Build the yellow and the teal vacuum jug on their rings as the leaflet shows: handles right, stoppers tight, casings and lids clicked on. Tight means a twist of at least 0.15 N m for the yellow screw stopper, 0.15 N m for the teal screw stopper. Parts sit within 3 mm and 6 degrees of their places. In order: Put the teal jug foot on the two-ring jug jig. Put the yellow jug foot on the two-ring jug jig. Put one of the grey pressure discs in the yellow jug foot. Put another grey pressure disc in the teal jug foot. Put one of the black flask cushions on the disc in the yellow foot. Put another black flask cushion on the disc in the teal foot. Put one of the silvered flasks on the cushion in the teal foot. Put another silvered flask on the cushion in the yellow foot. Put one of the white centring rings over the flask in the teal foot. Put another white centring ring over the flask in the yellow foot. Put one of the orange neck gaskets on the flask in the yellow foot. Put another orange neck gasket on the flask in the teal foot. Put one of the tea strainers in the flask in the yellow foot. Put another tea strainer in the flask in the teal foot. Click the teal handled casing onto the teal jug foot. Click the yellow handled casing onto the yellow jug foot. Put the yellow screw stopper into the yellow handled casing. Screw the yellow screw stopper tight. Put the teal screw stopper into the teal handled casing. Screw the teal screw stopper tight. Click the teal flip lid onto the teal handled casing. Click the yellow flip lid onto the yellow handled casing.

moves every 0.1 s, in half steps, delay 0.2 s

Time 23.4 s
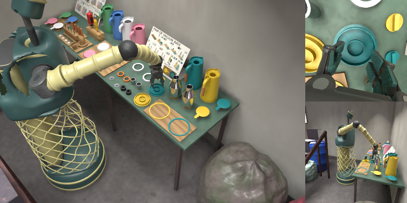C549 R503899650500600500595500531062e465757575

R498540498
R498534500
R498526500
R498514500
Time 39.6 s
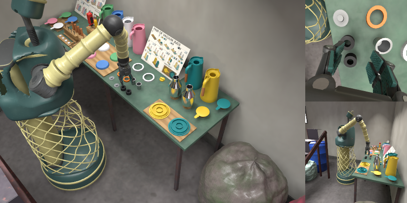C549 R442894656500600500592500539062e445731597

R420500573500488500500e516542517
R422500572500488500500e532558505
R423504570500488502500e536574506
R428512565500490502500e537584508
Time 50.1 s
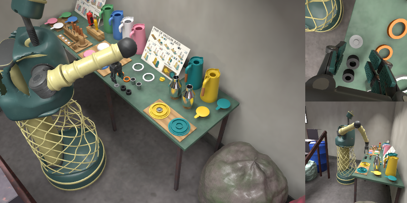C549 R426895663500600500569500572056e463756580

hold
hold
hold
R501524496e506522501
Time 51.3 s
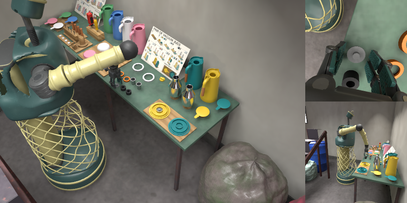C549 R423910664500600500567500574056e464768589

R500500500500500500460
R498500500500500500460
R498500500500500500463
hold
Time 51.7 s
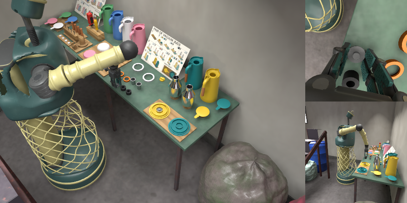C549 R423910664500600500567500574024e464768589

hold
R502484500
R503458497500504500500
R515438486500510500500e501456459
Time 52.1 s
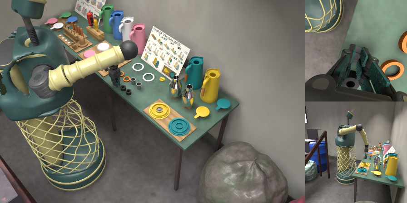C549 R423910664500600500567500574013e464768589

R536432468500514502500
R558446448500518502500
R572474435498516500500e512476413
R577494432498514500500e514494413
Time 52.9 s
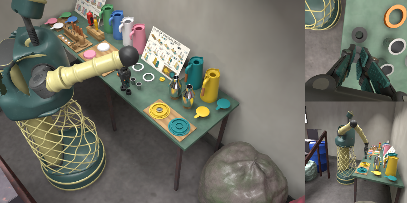C549 R446895644499600501581500559013e467755561

R579502430498514500500e500502424
R580502427500514500500e497506423
R580502427500514498500e495504429
R580504427500514498500e494506434
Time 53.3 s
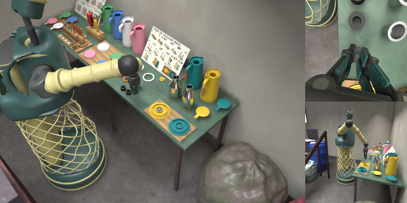C549 R464896628499600500587501550013e467756543

R581502429500514500500e492506436
R579502430498514500500e493512438
R579502430498514498500e492512444
R580502427500514498500e492516446
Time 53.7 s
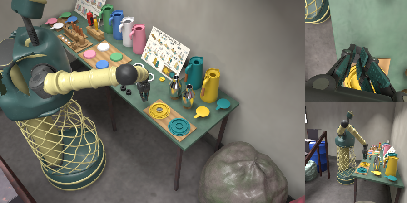C549 R482897612499600501591501541013e466757527

R580502427500514498500e490514447
R578502428500514498500e492518455
R579502430500514498500e493520460
R579502432500514500500e495520466
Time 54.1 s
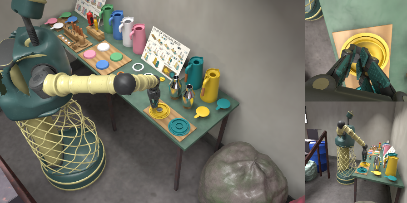C549 R500897596499600500595501530013e464761514

R579502430500514500500e493518467
R578502428500514498500e493520469
R578502428498514498500e496526474
R579500432498514498500
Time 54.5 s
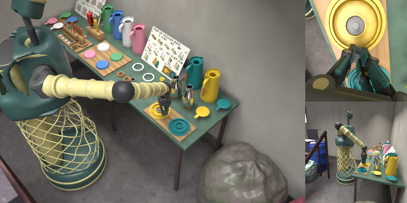C549 R518898581499600501598501520013e462765505

R577502432500514498500
R568500438500512498500
R551500452500510498500
R535500472
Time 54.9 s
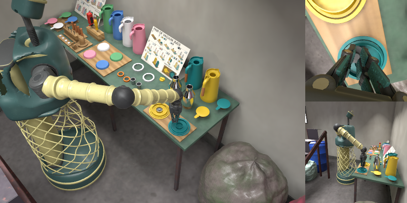C549 R535899565499600500600501509013e462771500

R514498489e499508494
hold
R498500502
R499500504
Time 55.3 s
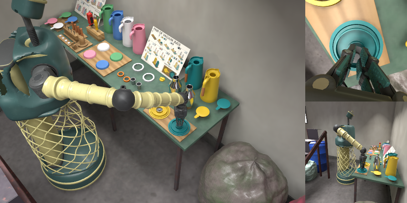C549 R541899560499600500600501506013e462774499

R501508504
R501522504
R499532504
R500530502
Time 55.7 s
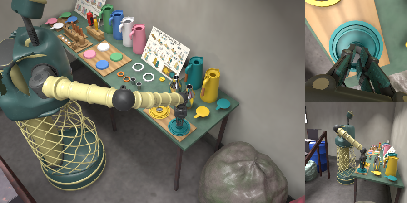C549 R541900560500600500600500506013e462774500

R500518500
hold
hold
hold
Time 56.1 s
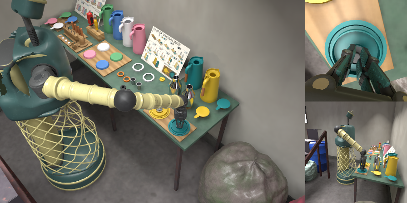C549 R541906560499600500600501506013e464778501

hold
hold
R498498502
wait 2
R498498502500502500540
R498498502500502500540
R498498502500500500540
R498500500500500500527
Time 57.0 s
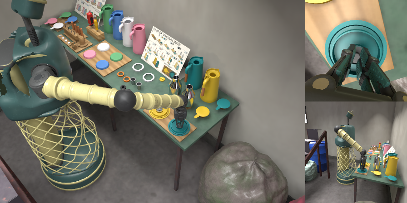C549 R541906560500600500600500506018e464778502

R500500498
hold
R497486503500498500500
R492462508500496500500e491478488
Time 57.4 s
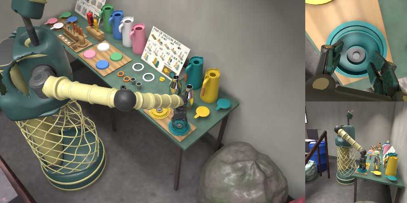C549 R541906560500600500600500505066e464777502

R476450524500494500500e489468488
R451458546500492500500e491460498
R432476564500490500500e496462509
R427488569500490502500e500468516
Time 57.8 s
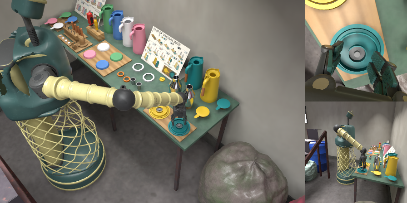C549 R539899563500600500600500508066e462773500

R424494572498490502500e503474522
R422496572498490502500e504476526
R424496572500490500500e504478530
R424496572500490500500e505478532
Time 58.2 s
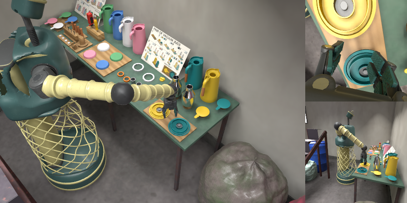C549 R523896577500600500599500516066e462766503

R424496572500490502500e506478536
R424496572500488502500e507480541
R424496574500488502500e508482545
R424496572500490502500e508484547
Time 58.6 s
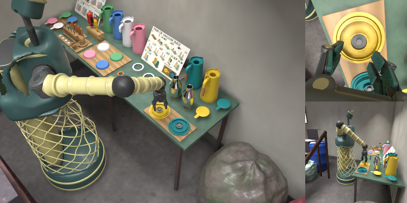C549 R506895592500600499597500523066e463760511

R424496572500490502500e509488551
R424496572500490500500e508486554
R424496572502490500500
R423496570500490502500
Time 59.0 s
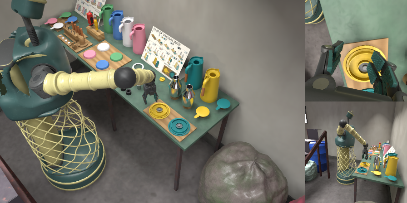C549 R489894608500600499595500531066e465756522

R423496570500490502500e505492562
R424496572500490502500e504494565
R425496570500490500500e502492567
R424496572500490500500e501494571
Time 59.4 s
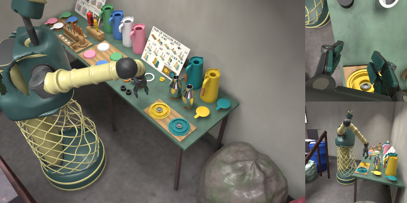C549 R472893624500600500592500539066e466753536

R422496572500490502500e498496576
R421496570500490502500e496496577
R425498570502490500500e494500575
R427506567502488500500e494508577
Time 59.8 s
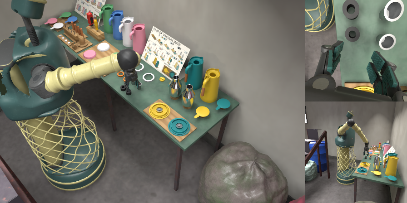C549 R455892639500600499589501546066e466752553

R439518556500490502500
R459530538500492502500
R480530519500494500500
R493514506
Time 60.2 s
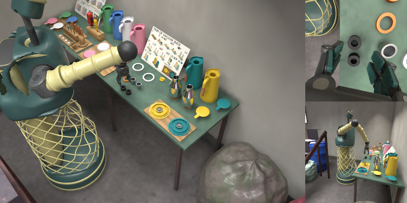C549 R440893653500600499585500553066e465753570

hold
hold
hold
hold
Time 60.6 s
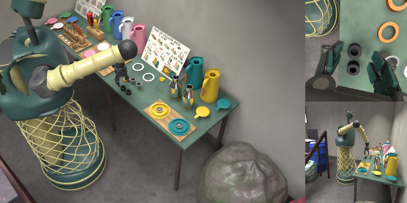C549 R437897656500600499584500555066e464755575

hold
R502500498
hold
hold
hold
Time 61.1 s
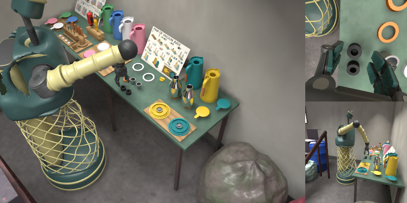C549 R437897655500600499584500555066e464755575

R499516496
R501532494e508526500
R501540494
R501540494
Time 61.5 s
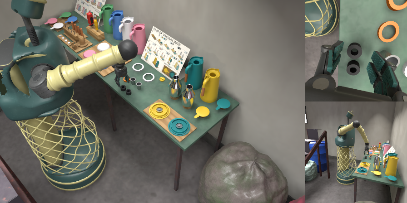C549 R437899655500600499584500555066e465756575

R499534496502500500500
R498526498
R498514500
hold
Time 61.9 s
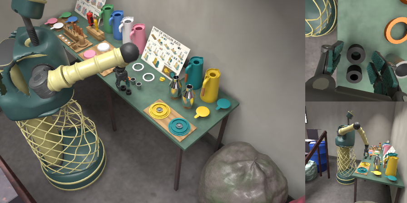C549 R437907654500600500584500555066e466762576

R500500502
hold
R500500500500500500471
hold
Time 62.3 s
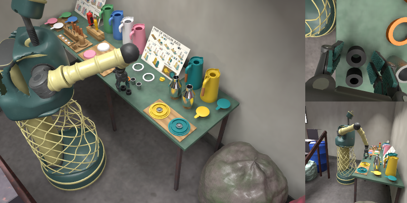C549 R437909654500600500584500555066e466763577

hold
hold
hold
hold
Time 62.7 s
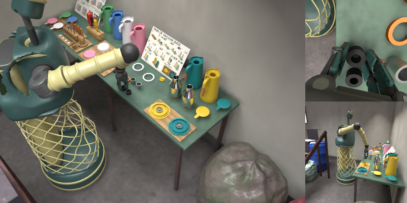C549 R437909654500600500584500555041e466763577

R500496500500500500496
R502474500e499486486
R507450494500504500500e496470474
R522434481498506500500e496456454
